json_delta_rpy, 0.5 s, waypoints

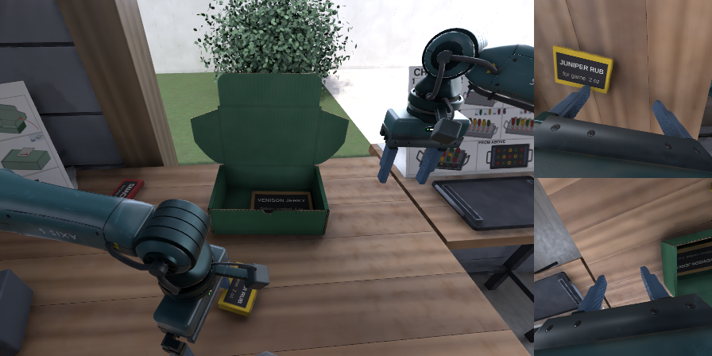R 490 -250 164, 0 1 -100, 4 100 1, 60. L 301 92 27, 4 -2 -100, -96 29 -5, 109. Base. Camera 114 0 450, 79 0 -61, 0 -100 0

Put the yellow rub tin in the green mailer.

{"right": {"position": {"x": 1.2, "y": 0.0, "z": -0.6}, "rotation": {"roll": 0.0, "pitch": 0.1, "yaw": 0.0}}, "left": {"position": {"x": 23.2, "y": -20.3, "z": 8.8}, "rotation": {"roll": 2.0, "pitch": 4.1, "yaw": 0.0}}, "base": {"forward": -0.1, "left": 0.0, "turn_left": 0.0}}
